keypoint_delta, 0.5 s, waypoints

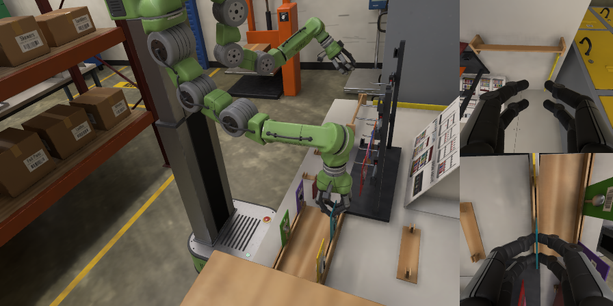R 189 736 700, 0 100 0, -89 0 46, 0, tips 19 -5 146, 18 7 146, -18 7 145, -18 -6 145. L 463 634 1480, 57 77 -30, 46 0 89, 24, tips 19 20 147, 18 -20 147, -18 -20 147, -18 20 147. Base. Camera 863, -10 56 82, 99 17 0

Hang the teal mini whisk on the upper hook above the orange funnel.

R466440548505499497505499497t500527482i500461470m500462472r500537473 L499500500503499504499499496t500500500i500501500m500500500r500500500 B500500500
